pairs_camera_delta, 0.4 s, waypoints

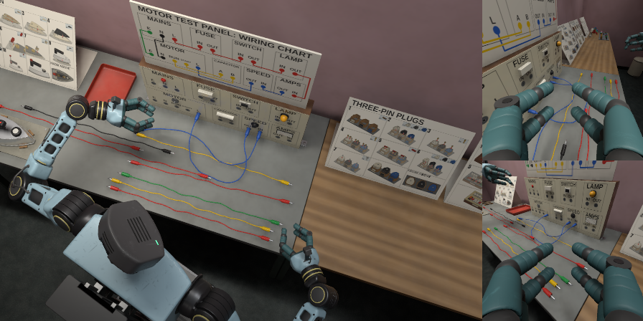R 152 223 1508, -35 -71 61, 93 -32 16, 22, tips 18 -19 131, 19 19 131, -19 20 131, -19 -19 131. L -294 -140 1581, 95 11 30, 1 93 -38, 22, tips 19 19 131, 19 -19 131, -19 -20 131, -19 19 131. Base. Camera 1682, 2 -39 -92

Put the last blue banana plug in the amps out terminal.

R: position x=-2 y=-8 z=+4 rotation rx=-0.4 ry=+0.1 rz=-0.1 grip=+1 index index_x=+0 index_y=+0 index_z=+0 middle middle_x=+0 middle_y=+0 middle_z=+0 ring ring_x=+0 ring_y=+0 ring_z=+0 | L: position x=-2 y=-6 z=+8 rotation rx=-0.4 ry=+0.1 rz=+0.0 grip=+1 thumb thumb_x=+0 thumb_y=+0 thumb_z=+0 index index_x=+0 index_y=+0 index_z=+0 middle middle_x=+0 middle_y=+0 middle_z=+0 ring ring_x=+0 ring_y=+0 ring_z=+0 | base forward=+63 left=+54 turn_left=+11.1
